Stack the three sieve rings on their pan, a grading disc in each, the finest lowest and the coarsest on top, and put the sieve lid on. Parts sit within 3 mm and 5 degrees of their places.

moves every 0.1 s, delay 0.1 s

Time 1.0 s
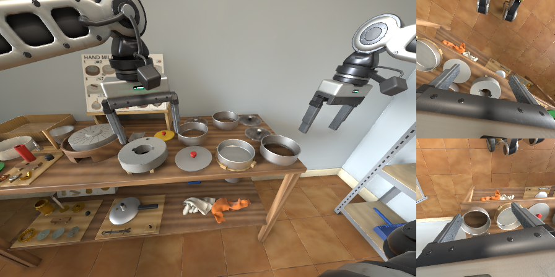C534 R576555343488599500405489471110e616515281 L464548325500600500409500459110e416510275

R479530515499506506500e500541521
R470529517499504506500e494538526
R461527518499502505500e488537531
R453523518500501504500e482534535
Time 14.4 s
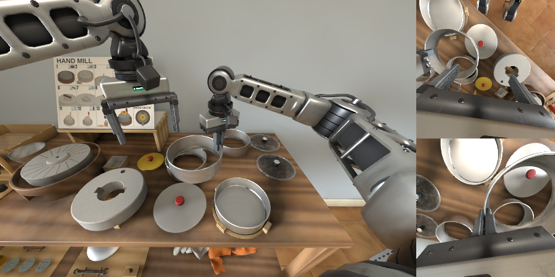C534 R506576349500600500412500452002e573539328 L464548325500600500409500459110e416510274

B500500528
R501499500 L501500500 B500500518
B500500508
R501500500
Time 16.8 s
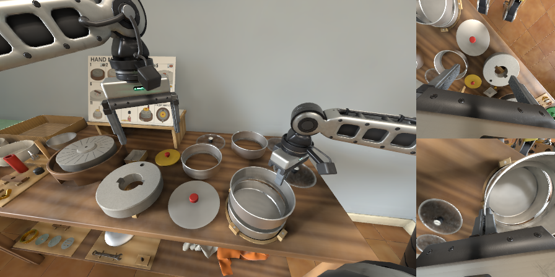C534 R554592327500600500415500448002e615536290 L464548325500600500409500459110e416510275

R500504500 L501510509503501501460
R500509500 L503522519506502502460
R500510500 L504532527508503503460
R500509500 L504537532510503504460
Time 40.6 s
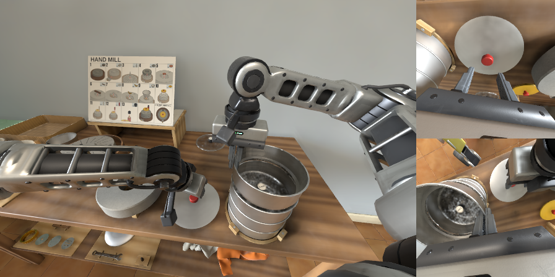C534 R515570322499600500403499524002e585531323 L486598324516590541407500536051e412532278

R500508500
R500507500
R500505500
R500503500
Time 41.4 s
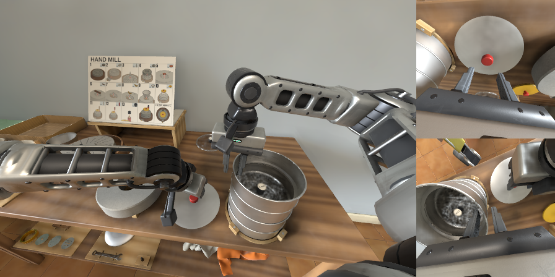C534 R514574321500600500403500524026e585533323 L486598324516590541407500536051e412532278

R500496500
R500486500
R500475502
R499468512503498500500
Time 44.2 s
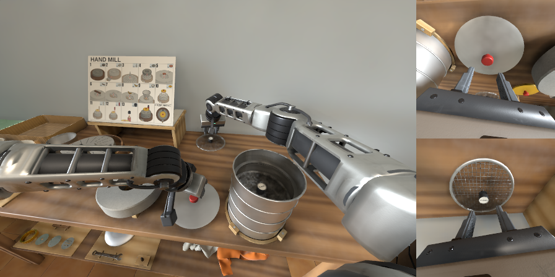C534 R500601414493590543401500485046e546545332 L486598324516590541407500536051e412532278

hold
R500514500
R500527500
R500527500
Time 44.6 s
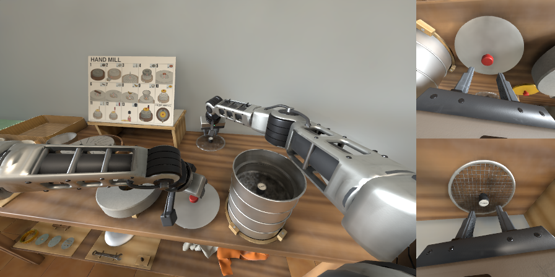C534 R500605414493590543401500485046e546546332 L486598324516590541407500536051e412532278

R500519500
R499511500
R500505500500500500460
R500502500500500500460
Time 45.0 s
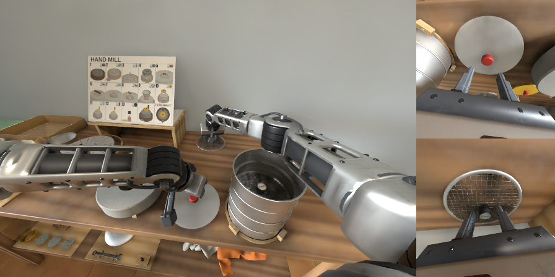C534 R500612414493590543401499485046e544551331 L486598324516590541407500536051e412532278

R500501500500500500466
hold
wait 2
R501498500500501500500
R501486500500503500500
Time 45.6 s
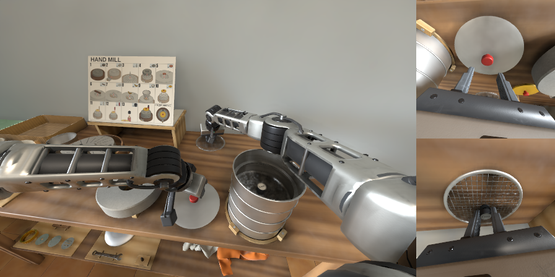C534 R500612414493590543401500485023e543551331 L486598324516590541407500536051e412532278

R500470501500506500500
R500456499500511500500e502474503
R501449496500515500500e500471504
R505446490500517500500
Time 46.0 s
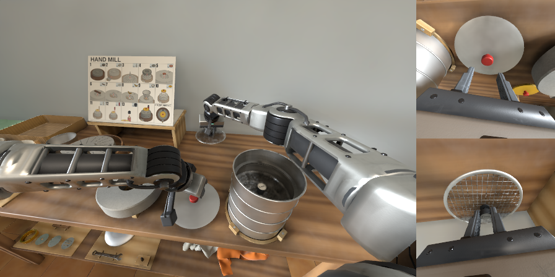C534 R500598414499590544400500498023e545545332 L486598324516590541407500536051e412532278

R507449482500517500500
R511456473500517500500
R514462465499517500500
R516471457499517500500e529482496
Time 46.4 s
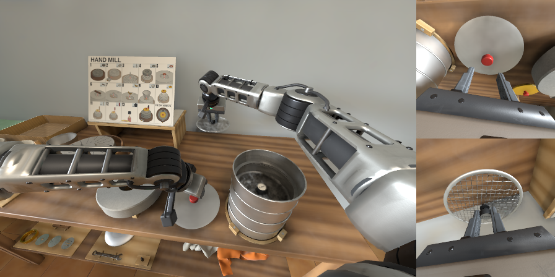C534 R504577404510590543403499523023e551534333 L486599324516590541407500537051e412532278

R517478452499517500500e529487495
R519484449499518500500e528493494
R519487449499518500500e524495494
R519488448499518499500e520494494
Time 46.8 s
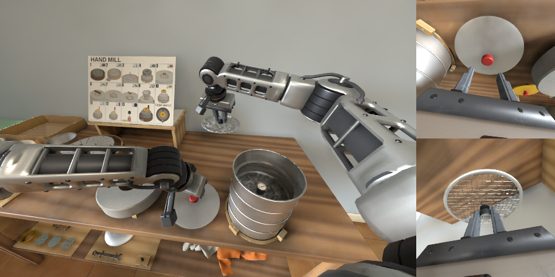C534 R512567384520590540412499548023e564528331 L486598324516590541407500537051e412532278

R518487448499517499500e520486492
R518487447499517500500e518477490
R519488447499518500500e517473488
R519488447498518500500e516472486
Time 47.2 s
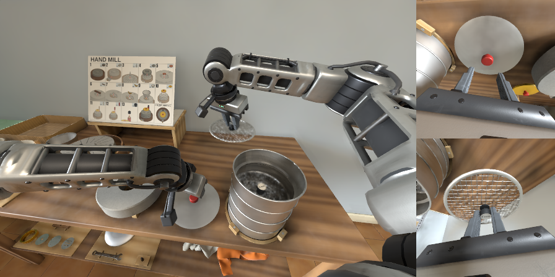C534 R520562361530589533427499569023e573522327 L486598324516590541407500537051e412532278

R519488447498518500500e515471484
R519488447499518500500e514470482
R518490447499518500500e513471481
R518495447498517500500e512473480
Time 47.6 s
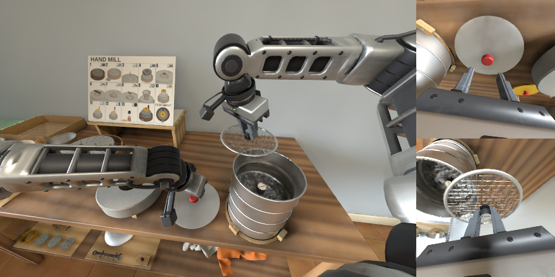C534 R529556338537590524448499585023e580510320 L486598324516590541407500537051e412532278

R517502449498517500500e511476479
R513510462499514500500e507483484
R508516477499510500500e502490492
R503515489499506500500e500496498
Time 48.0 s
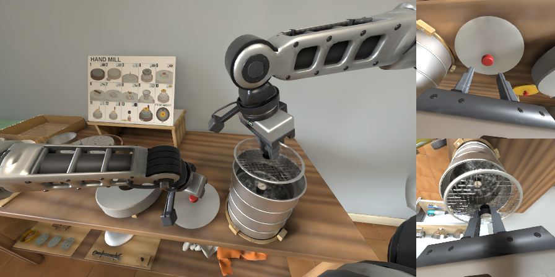C534 R536558320542590515468499595023e584500312 L486598324516590541407500537051e412532278

R501510496499503500500e499500501
R500505499
hold
hold
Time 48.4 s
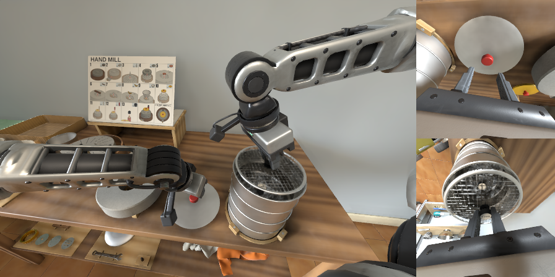C534 R536562318542590512472500596023e584499312 L486598324516590541407500536051e412532278

hold
R500505499
R500510498 L500502500
R500515499 L501513500
R500518500 L501524500
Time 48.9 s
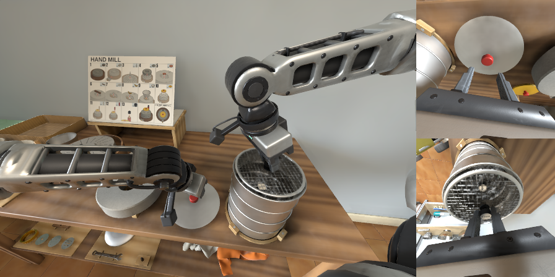C534 R536564318542590512472500596023e584500313 L486599324516590541407500536051e412532278

R500520500 L500524500
R500520500 L500519500
R500516500 L500511500
R500512500e497499502 L500505500500500500460
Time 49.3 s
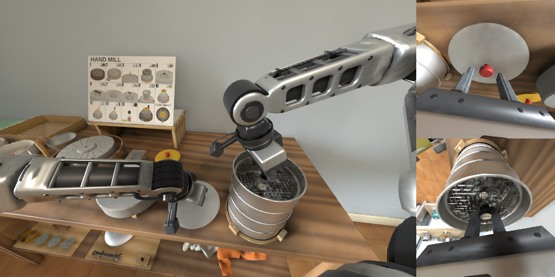C534 R536573318542590512472500596023e582503315 L487608324516590541407500537051e413538278

R500507500e497495499 L499502500500500500460
R500504500500500501523e498495498 L499501500500500500460
Re499497498
R500500500500500500500 L500500501500500500461
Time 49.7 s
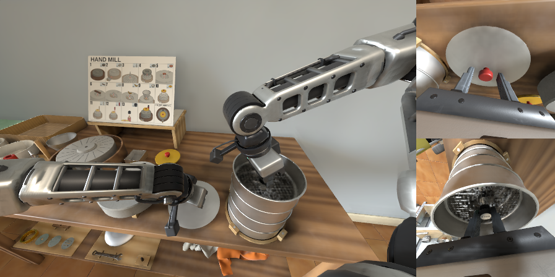C534 R536576318542590512472500596032e581502316 L487610324516590541407500537039e413539278

hold
R499496501 L500497500
R500485500 L500486500500501500500
R500472501 L500472500500502500500
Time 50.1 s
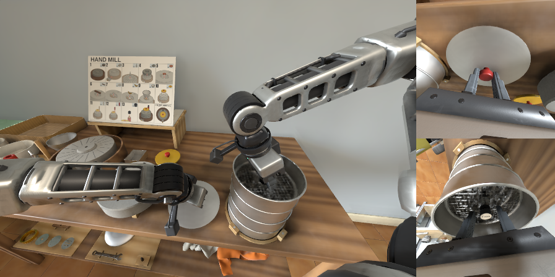C534 R536576318542590512472500596046e581501315 L487609324516590541407500537028e413539278

R501460504 L501458500500505500500
R503456510500500500540 L501450500500507500500
R508470525500500500540 L500447500500507500500
R513487541500500499540 L501448500500508500500
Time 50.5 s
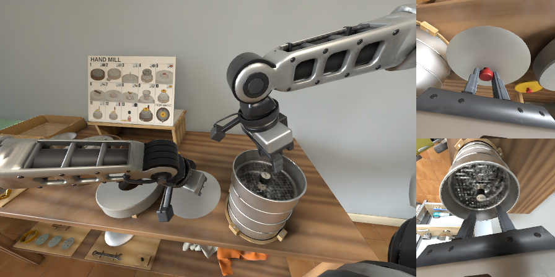C534 R537560320541590512472500596055e585498310 L487593325519590539410500543028e411529277

R515500550500500499525 L501448501500508500500
R515506551 L500448501500507500500
R515508551e499508506 L500448500500507500500
R515508551e495504506 L504450499500508500500
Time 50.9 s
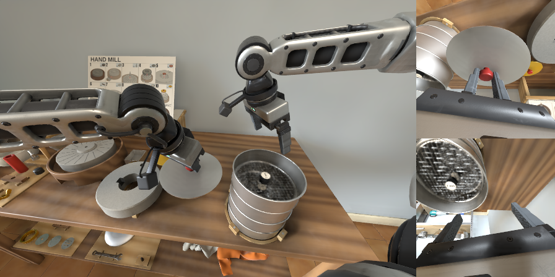C534 R542558340542590512472500596110e588502311 L487570324523590537415500553028e409518273

R515508551 L517459498500508500500
R515508551 L533472496500508500500
R515508552 L545489495500508500500
R515508551e486512515 L550503494501507500500
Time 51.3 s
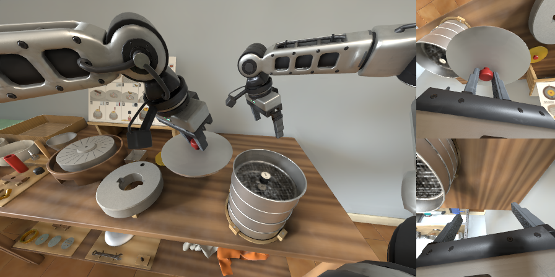C534 R548561362542590512473500596110e585505315 L494552323527590534422500563028e415511274

R513508547e485513515 L551510493501507500500
R512507541 L552510493500508499500
R507504525 L551510493500508499500
L548509493500507500500
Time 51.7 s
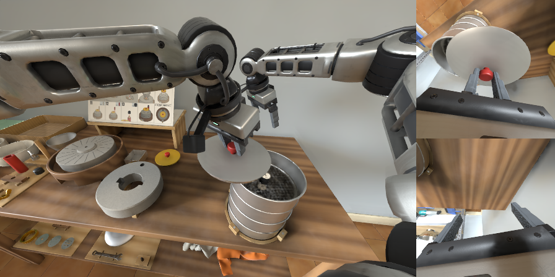C534 R554564382542590511473500596110e578509321 L517555321531590530430500572028e432511280

L538507494500506500500
L526505496501504499500
L515505498501502499500
L508504499
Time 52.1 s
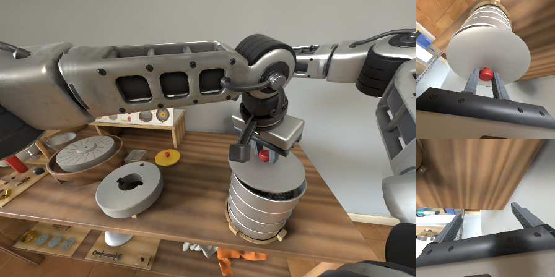C534 R555564384542590512472500596110e577510321 L534558319534590528437500578028e446513283

hold
hold
L500500500
hold
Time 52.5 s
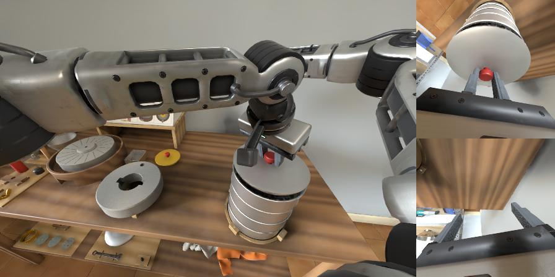C534 R555564384542590513472500596110e577510321 L536559318534590528437500578028e448514283

L500501500
L500504500
L501508499
L501510499
L500509500
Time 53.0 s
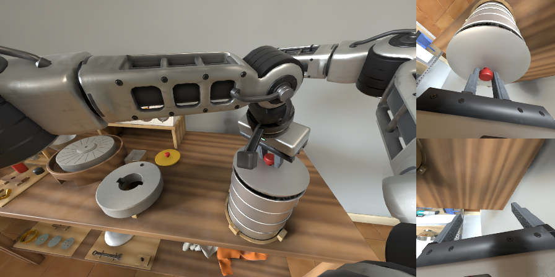C534 R555564384542590513472500596110e577510321 L536561318534590528437500578028e448515283

L500507500
L500505500
L500503500
L500502500500500500523
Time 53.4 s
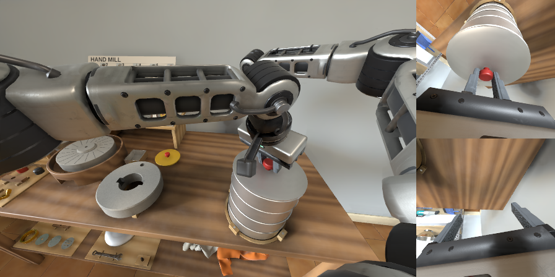C534 R555564384542590513472500596110e577510321 L536565318534590528437500578028e448516284

hold
L500500500
hold
L499497500
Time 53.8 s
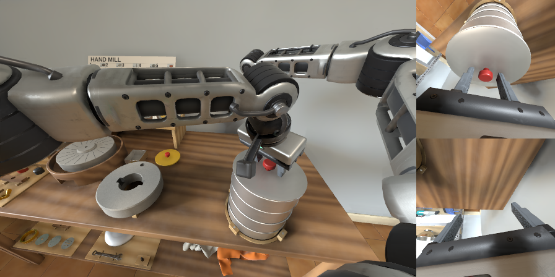C534 R555564384542590513472500596110e577510321 L536565318534590528437500578051e448516284

L496487499
L492477496500500500540
L479475488500500500540
L465479480500500500540
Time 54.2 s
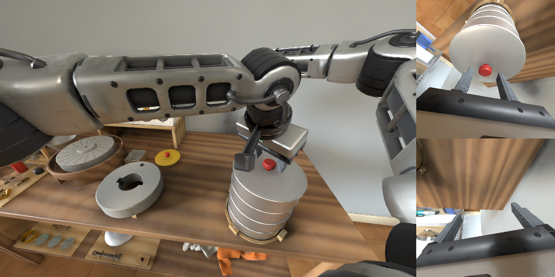C534 R555564384542590513472500596110e577510321 L535560317534590528437500578057e446514283

L457482477500500500522
L456486476
L456488476e456492484
L456489475e456494481
